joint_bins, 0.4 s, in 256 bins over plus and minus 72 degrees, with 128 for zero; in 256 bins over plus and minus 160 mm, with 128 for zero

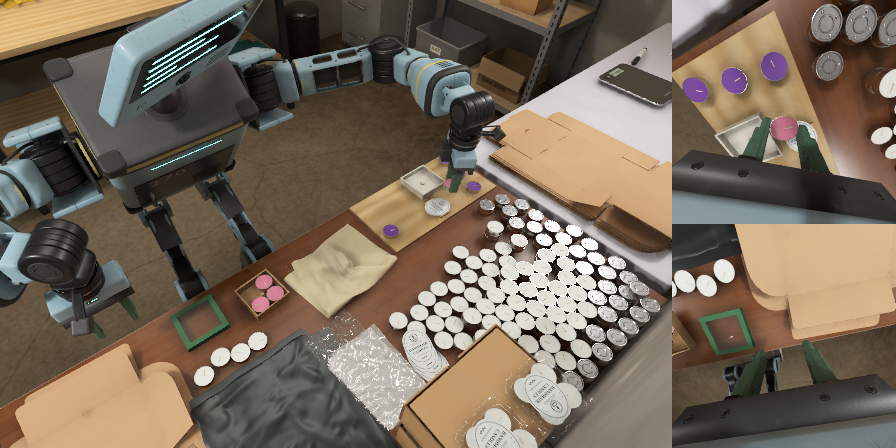R joints 150 58 -96 117 -74 97 -122, 464 -274 121, 0 -1 -100, 1 -100 1, 50. L joints 146 69 -105 81 96 -94 64, 543 519 66, -1 0 -100, 79 -61 -1, 36. Torso joints 226. Base. Camera 988 -159 789, -53 38 -76, 60 80 -2

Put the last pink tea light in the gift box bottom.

128 128 128 128 128 128 128 116 132 121 128 153 134 128 160 72 128 128 128 128
